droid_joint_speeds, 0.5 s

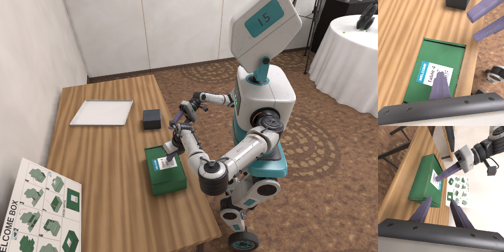R joints 8 27 -25 126 54 -52 -95, 449 -1 153, 49 80 -36, 41 15 90, 60. L joints 92 51 -104 122 68 -63 30, 457 147 100, 33 -20 -92, -71 -69 -11, 0. Torso joints 349. Base. Camera 301 887 953, 6 -76 -65, -100 -7 0

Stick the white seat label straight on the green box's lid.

[-0.01, -0.01, 0.00, -0.01, 0.00, 0.01, -0.02, 0.53, -0.02, -0.08, 0.05, -0.58, 0.29, 0.12, -0.55, 1.00, 0.006, 0.000, 0.000, 0.000]
